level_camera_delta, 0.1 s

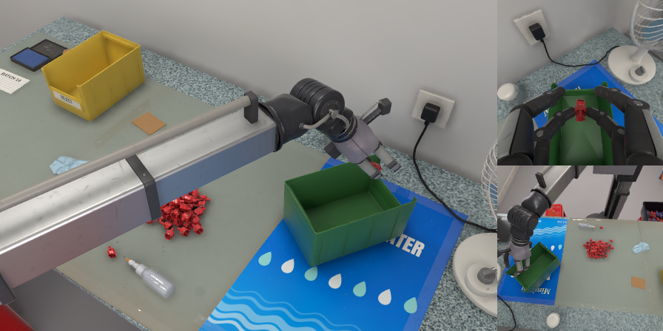R 261 699 693, 60 76 23, 36 0 -93, 43, tips 18 -29 147, 18 29 146, -18 15 146, -18 -14 146. Camera 899, 0 72 70, 100 0 0

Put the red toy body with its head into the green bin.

R500527500500500500499t500500501i500500500m500484494r500516493
